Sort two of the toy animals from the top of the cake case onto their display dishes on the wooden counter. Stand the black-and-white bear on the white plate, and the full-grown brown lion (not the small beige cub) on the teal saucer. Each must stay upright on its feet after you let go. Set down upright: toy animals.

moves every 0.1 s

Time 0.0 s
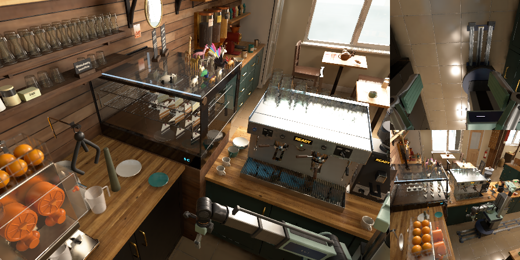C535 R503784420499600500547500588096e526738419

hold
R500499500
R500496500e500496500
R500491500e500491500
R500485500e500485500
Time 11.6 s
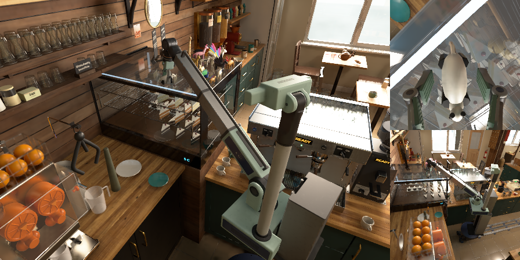C535 R449660620484599506460488591067e471617600

hold
hold
R500500500500500500460
R500500500500500500460
R500500500500500500460
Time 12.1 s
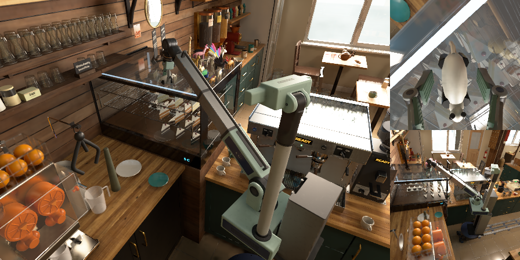C535 R449660620484599506460488591067e471617600

hold
R500500500500500500460
R500500500500500500469
hold
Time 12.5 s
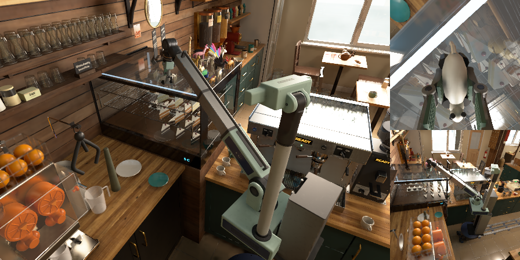C535 R449660620484599506460488591030e471617600

hold
R500498500
R500491500501500501500
R500481500
R500472500502500502500
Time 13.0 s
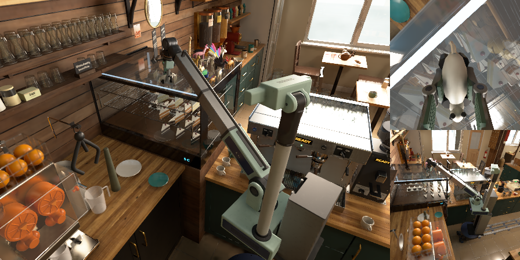C535 R449658620483598507460487591029e471616600

R500467500502500502500
R500469500502500502500
R500474500502501502500
R500483500
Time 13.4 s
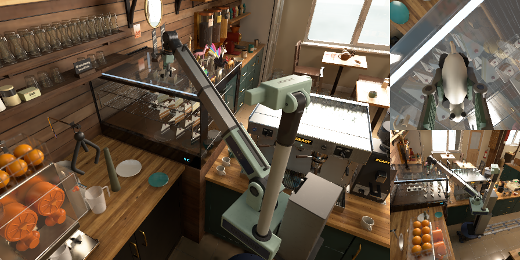C535 R449648620481598509460484590029e472607599

hold
hold
hold
hold
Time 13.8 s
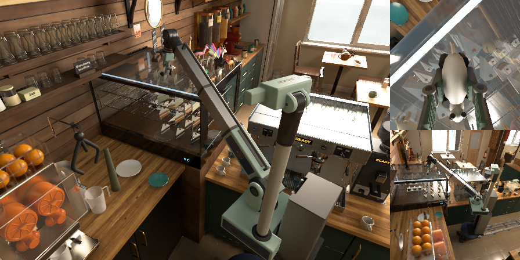C535 R449646620481598510461483591029e472605598

R497491494501499501500
R493483488503498502500
R486477478503497502500
R479477470503496502500
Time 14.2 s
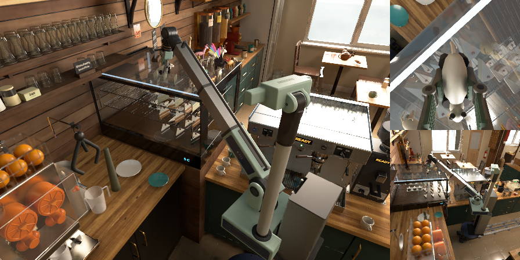C535 R446641616479597512460480589029e472602595

R471483462502495501500
R465491455502495500500
R460503450501494499500
R456516449500494498500
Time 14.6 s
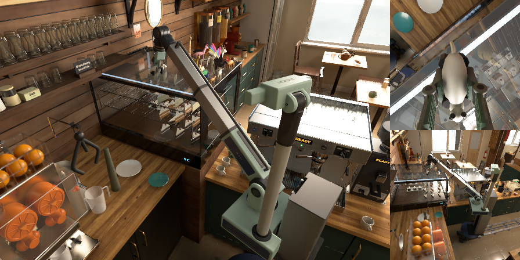C535 R435639602478597512454479586029e463599583

R454528451498494497500
R455537453498495497500
R457544457498496497500
R459550461499496498500
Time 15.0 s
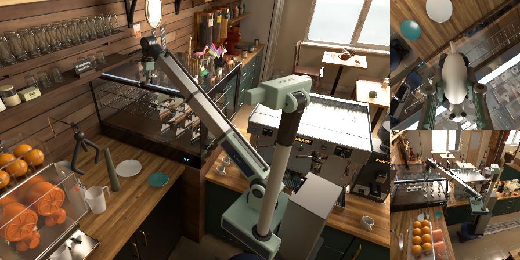C535 R422649589481598510450482584029e449608570

R461555466499497499500
R463559469
R465562473499499500500
R468564476
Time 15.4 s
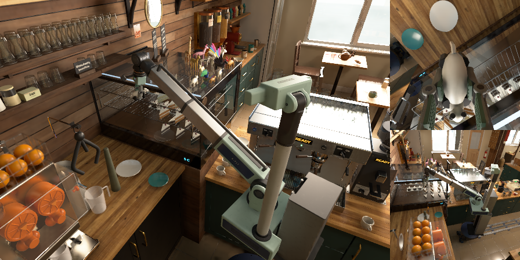C535 R409670578482598508447483583029e438624562

R470566480
R471567482499500500500
R473569484
R474569486499501500500
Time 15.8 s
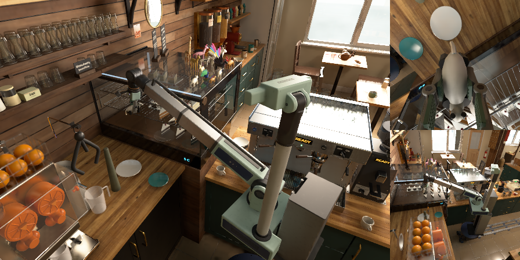C535 R400691572482598507447484583029e430643557

R475570488499502500500
R476571490
R477572492499502500500
R478572494499502500500
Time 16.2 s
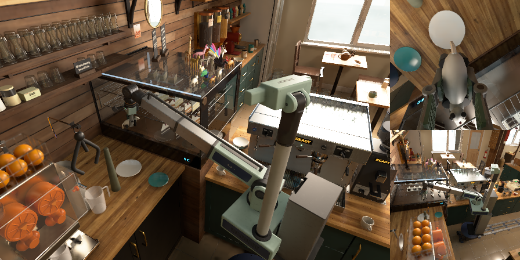C535 R392714569482598507449485585029e423664554

R479572494499502500500
R479573495499502500500
R480573495499502499500
R481573496499502499500
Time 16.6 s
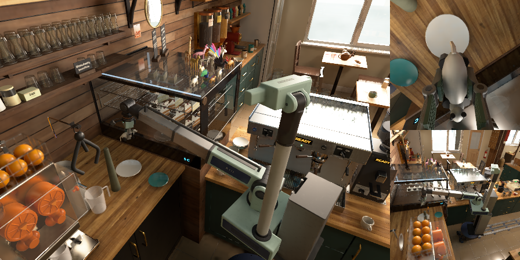C535 R386734568483598506450486586029e417684553

R482573496499502500500
R483573496499502500500
R485572496
R488569496500502500500
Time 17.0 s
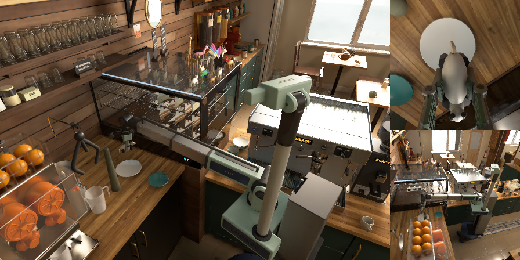C535 R380760567483598505452487587029e412705552

R491564497500502500500
R494559498
R496554499
R498549500500501500500
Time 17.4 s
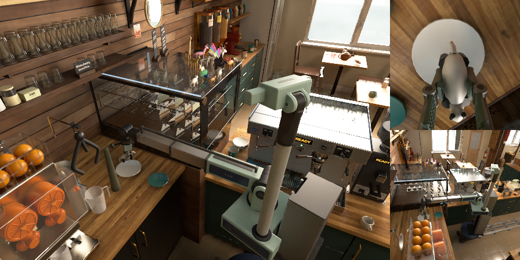C535 R378779566483598506454487588029e409722551

R499540500
R500531500
R500519500
hold
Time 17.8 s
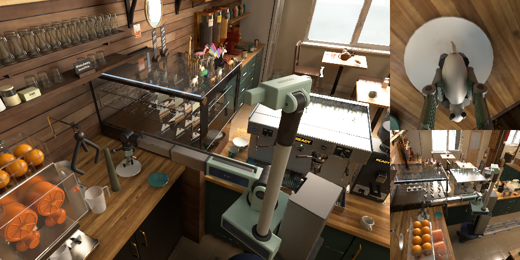C535 R377789566483598506454487588029e409732551

hold
hold
hold
R500508500
R500515500499500500500
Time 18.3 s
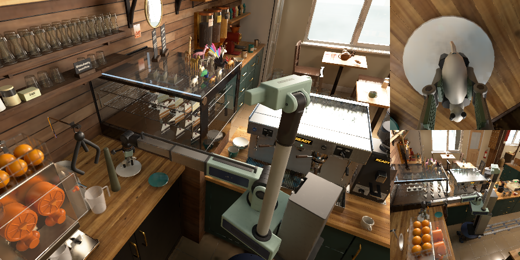C535 R377790566483598506454487588029e409734551

R500520500
R501520500
R501517499
R501514499
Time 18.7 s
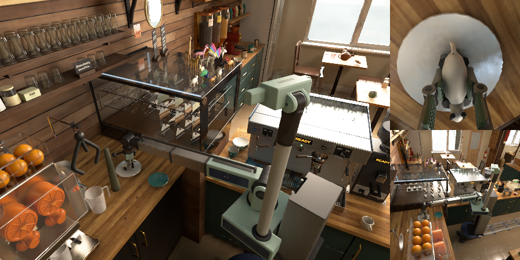C535 R378797566483599505454488588029e409739552

R500508500500501500500
hold
hold
R500500500
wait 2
R500500500500500500537
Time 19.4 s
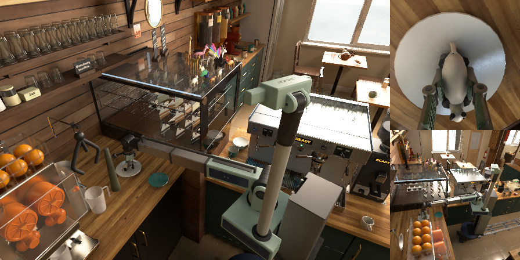C535 R378798566484599505455488589029e409741551

hold
hold
hold
hold
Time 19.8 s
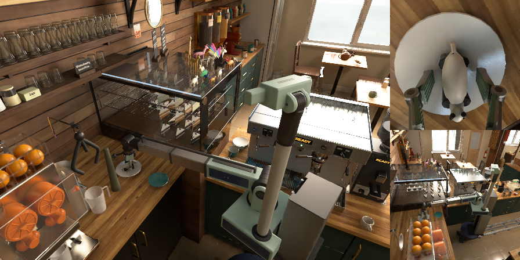C535 R378798566484599505455488589065e409741551

hold
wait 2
R501488499
R503476499
R504461499500499500500
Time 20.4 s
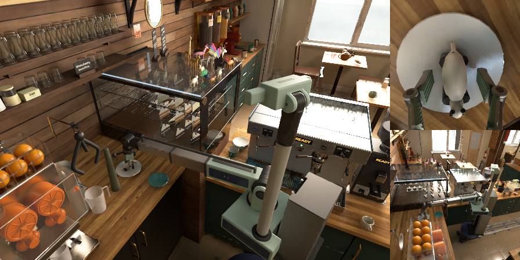C535 R378797566484599505455488589066e409739551

R506453499
R510446498500498500500
R513439498501497500500
R518433497501496500500
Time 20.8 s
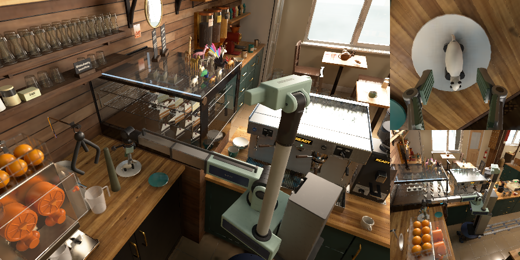C535 R380779565483598505453488588066e412724551

R522428497502495500500
R525425497502495500500
R527424497502495500500
R528424497501494500500
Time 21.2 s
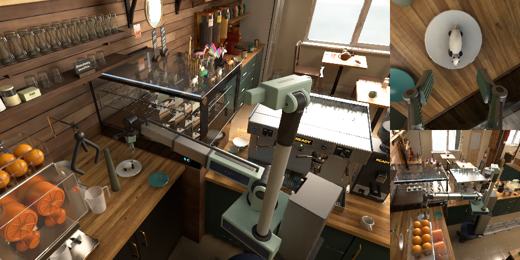C535 R387759564483598506449486585066e419704549

R528424497501493500500
R529424497502493500500
R530424497502493500500
R531425497502493500500
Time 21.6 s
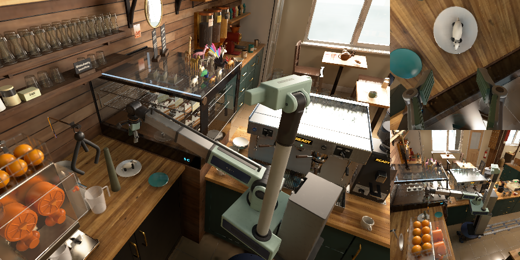C535 R396735563482598507443484581066e428683548

R532426498502493500500
R533427500502492500500
R535427502503493500497
R536428504503493500500
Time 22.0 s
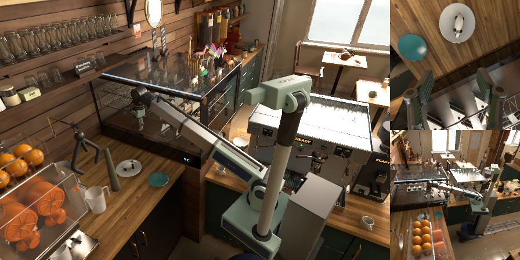C535 R407708563481598508436482575065e438662547

R538428507502493500500
R540430510502493500500
R542432514502494500500
R544435517502495500500
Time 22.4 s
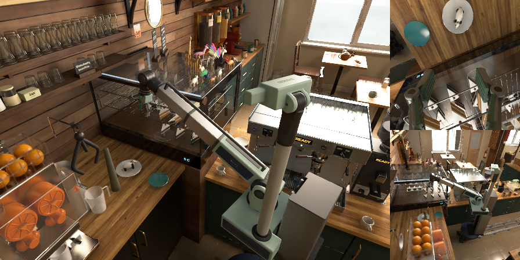C535 R418688565480598509432480570063e449642549

R547437521502495500500
R549441525502496500500
R552444529502496500497
R553448533503497501500
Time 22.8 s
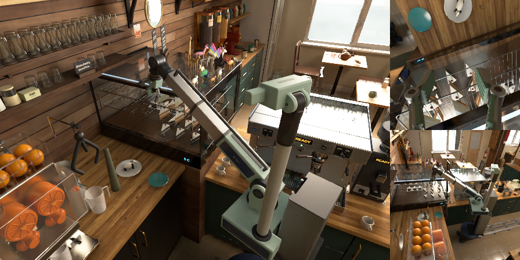C535 R435666573480597510428478566063e463625555

R554451535504498502500
R556455538505498503500
R557458540505499504500
R558461542505499504500
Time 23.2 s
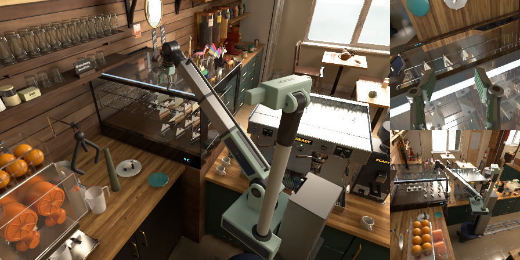C535 R452651584476596514427473563060e479612563

R558463543505500503500
R559465544505500503500
R559467545505500502497
R560469547505500502500
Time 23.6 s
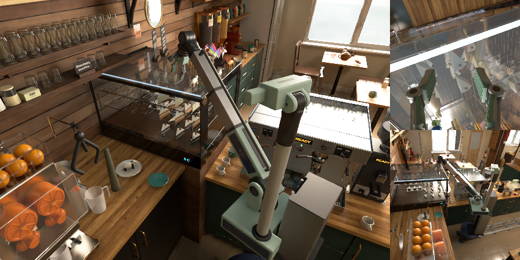C535 R471640598473594519428467561060e498603573

R560470548504500501500
R560472548504500501500
R560473549
R560475549503500500500
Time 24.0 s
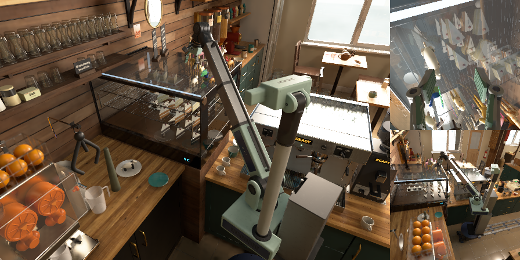C535 R488632611471593522428464559060e515595585

R560476550503501500500
R561478550503501500500
R561479551
R561480551502501500500
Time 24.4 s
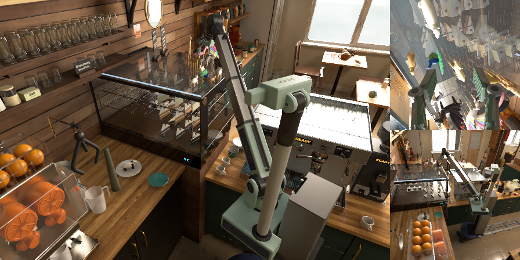C535 R509623629471592525429462559057e532588598

R561482552
R561484553501501499500
R561487554
R560490555
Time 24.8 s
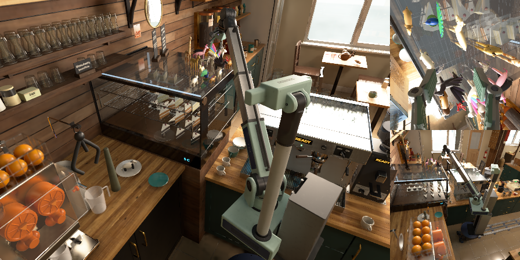C535 R529618646472592526429461559057e549583613

R560493555500501499500
R559498555499501499500
R558503556498501499500
R554511555497501499500
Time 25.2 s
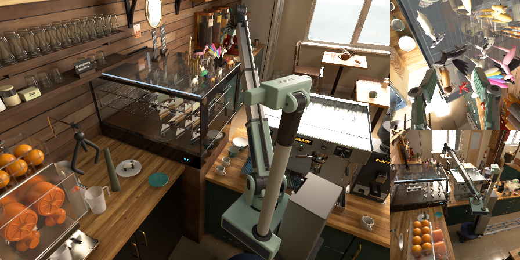C535 R547617663473593525429463560057e565580630

R548519553497501499500
R539526547
R531532541
R522537533
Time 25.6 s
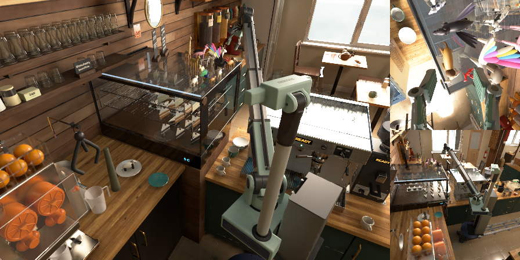C535 R561624679473594523429465561057e577586646

R513539526499499499500
R505537518497499499500
R500532511496498499500
R499522506
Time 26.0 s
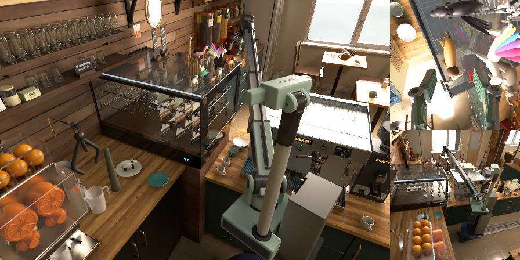C535 R564635686474594520428467561057e580596654

R499511502498499499500
hold
hold
hold
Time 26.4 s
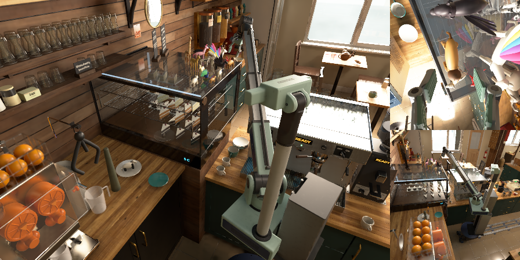C535 R564638686474595518428468561058e579598655

R498513501498500500500
R496524502495499500500
R494533504494499499500
R493534504494498499500
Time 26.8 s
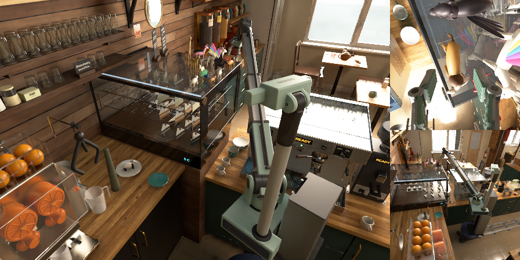C535 R563644687474596515427471562057e578603657

R492532503
R492531503
R493528503
R494524503
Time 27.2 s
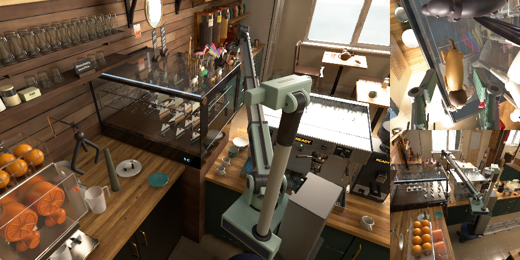C535 R561654688475596511426473562058e576612660

R496517502
hold
R499503500
hold
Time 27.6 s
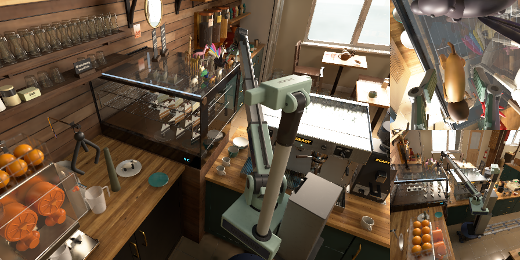C535 R560658688475596511426473562058e575616660

hold
hold
R500500500500500500460
R500500500500500500460
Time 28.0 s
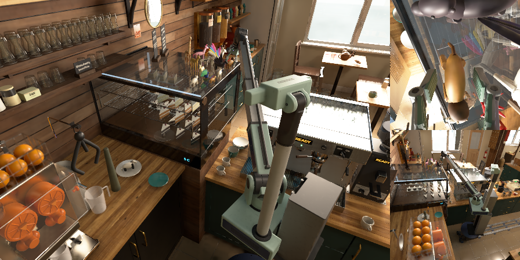C535 R560658688475596511426473562050e575616660

R500500500500500500460
R500500500500500500460
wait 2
R500499500
R500491500
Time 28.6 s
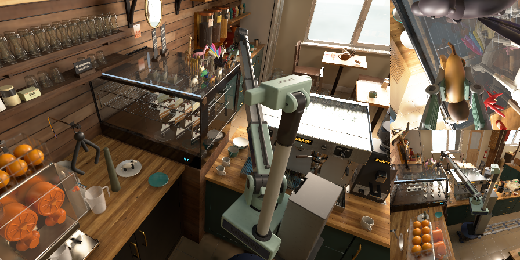C535 R560658688475596511426473562022e575616660

R500482500
R500472500502501500500
R500467500503501501500
R500469500504501501500
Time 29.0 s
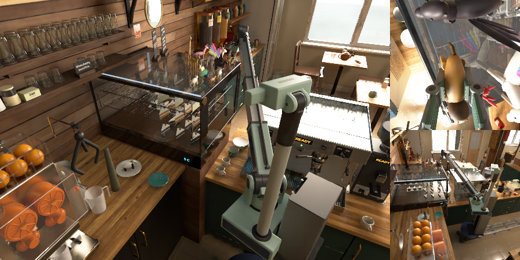C535 R560651688475596513427472562022e575609660

R500474501505501501500
R500483501
hold
R500497500
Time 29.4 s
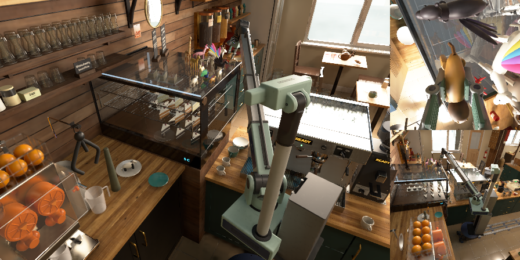C535 R560645688474595517427469561022e575604658

hold
hold
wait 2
R500488499503501501500
R500475498506501501500
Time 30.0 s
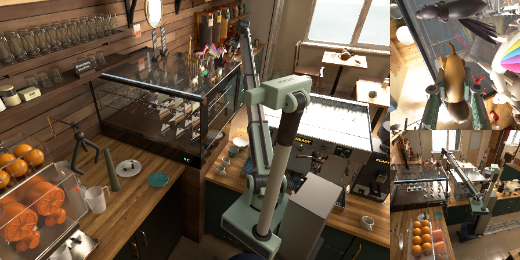C535 R560644688474595517427469561022e575603657

R500462491507502502500
R499456484506502501500
R496453473503501501500
R490453463
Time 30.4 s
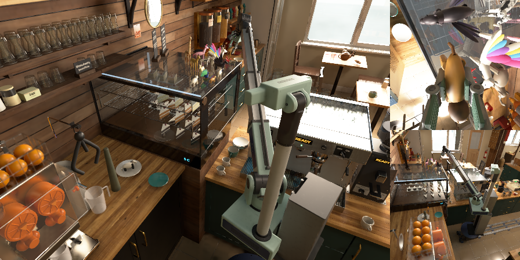C535 R559631684473593524429464560022e576593650

R482457453500499500500
R474463445501498500500
R466474441502498501500
R460483439503498501500
